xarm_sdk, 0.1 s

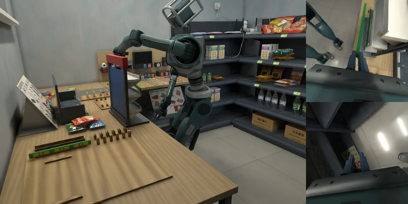R 260 -303 557, 52 -15 -84, -85 -15 -50, 17. L 439 60 1018, -29 55 -79, 90 43 -3, 9. Base. Camera 232 1554 1274, 2 -96 -28, -100 -1 -4
right.set_servo_cartesian([259.6, -303.3, 557.1, -149.0, -12.0, -87.2])
right.set_gripper_position(135)
left.set_servo_cartesian([439.4, 59.7, 1018.3, -178.1, -38.0, 114.7])
left.set_gripper_position(69)
base.move(0.0, 0.0, 0.0)

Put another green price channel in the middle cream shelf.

right.set_servo_cartesian([259.6, -303.5, 556.9, -149.0, -12.0, -87.2])
left.set_servo_cartesian([439.2, 109.5, 1019.1, -181.1, -46.7, 118.4])
left.set_gripper_position(0)
base.move(0.2, 0.1, 0.0)
